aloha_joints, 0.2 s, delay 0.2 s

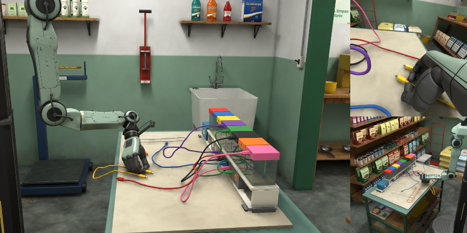R joints -7 -4 89 -45 -98 145, 432 -136 8, 34 -33 -88, -63 -77 4, 0, tips 24 43 126, 25 68 128, 8 52 88, -14 49 78. Torso joints 820. Base. Camera 31 -1440 595, 37 90 -24, 93 -37 2
[-0.130, -0.077, 1.551, -0.793, -1.709, 2.523, 0.00, 0.024, 0.043, 0.126, 0.025, 0.068, 0.128, 0.008, 0.052, 0.088, -0.014, 0.049, 0.078, 0.820, 0.000, 0.000, 0.000]

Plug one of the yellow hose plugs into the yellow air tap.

[-0.127, -0.075, 1.543, -0.796, -1.708, 2.523, 0.00, 0.027, 0.069, 0.112, 0.030, 0.046, 0.114, 0.008, 0.052, 0.081, -0.014, 0.049, 0.072, 0.820, 0.000, 0.000, 0.000]
